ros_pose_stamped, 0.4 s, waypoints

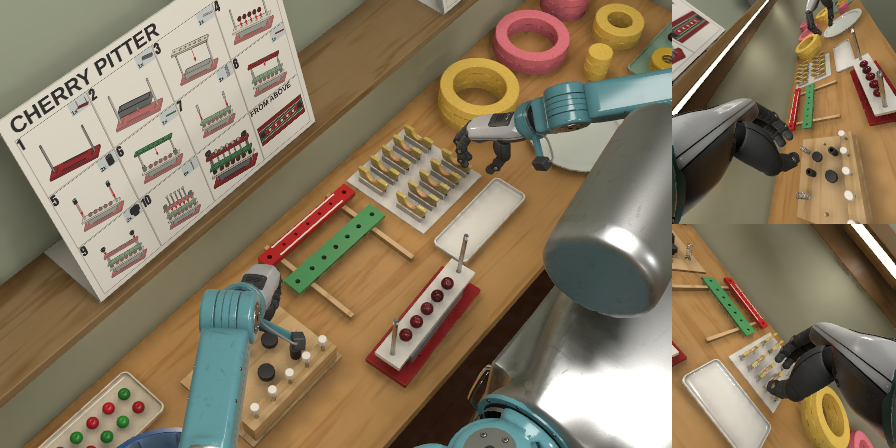R 413 -332 167, 7 1 -100, 97 24 7, 29, tips 15 25 124, 24 69 126, 6 69 126. L 462 160 227, 3 -4 -100, -56 83 -5, 20, tips 16 -30 123, 23 -65 125, 6 -65 124. Base. Camera -44 588 1383, 38 -44 -82, -76 -65 0
right_pose: {position: {x: 0.4129, y: -0.3319, z: 0.1668}, orientation: {x: 0.615, y: 0.788, z: 0.026, w: 0.022}}
right_gripper: {position: 0.0293}
right_thumb: {thumb_x: 0.0145, thumb_y: 0.0245, thumb_z: 0.1244}
right_index: {index_x: 0.0238, index_y: 0.0687, index_z: 0.1256}
right_middle: {middle_x: 0.0062, middle_y: 0.0690, middle_z: 0.1255}
left_pose: {position: {x: 0.4621, y: 0.1600, z: 0.2273}, orientation: {x: -0.292, y: 0.956, z: -0.024, w: 0.006}}
left_gripper: {position: 0.0201}
left_thumb: {thumb_x: 0.0158, thumb_y: -0.0302, thumb_z: 0.1232}
left_index: {index_x: 0.0232, index_y: -0.0653, index_z: 0.1246}
left_middle: {middle_x: 0.0061, middle_y: -0.0652, middle_z: 0.1243}
base: {forward: 0.0000, left: 0.0000, turn_left: 0.000}

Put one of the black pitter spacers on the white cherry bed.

right_pose: {position: {x: 0.3965, y: -0.3533, z: 0.1423}, orientation: {x: 0.620, y: 0.784, z: 0.027, w: 0.023}}
right_gripper: {position: 0.0296}
right_thumb: {thumb_x: 0.0147, thumb_y: 0.0243, thumb_z: 0.1244}
right_index: {index_x: 0.0237, index_y: 0.0688, index_z: 0.1256}
right_middle: {middle_x: 0.0061, middle_y: 0.0691, middle_z: 0.1255}
left_pose: {position: {x: 0.4640, y: 0.1092, z: 0.0701}, orientation: {x: -0.157, y: 0.987, z: -0.035, w: 0.008}}
left_gripper: {position: 0.0282}
left_thumb: {thumb_x: 0.0154, thumb_y: -0.0253, thumb_z: 0.1243}
left_index: {index_x: 0.0236, index_y: -0.0686, index_z: 0.1250}
left_middle: {middle_x: 0.0061, middle_y: -0.0684, middle_z: 0.1251}
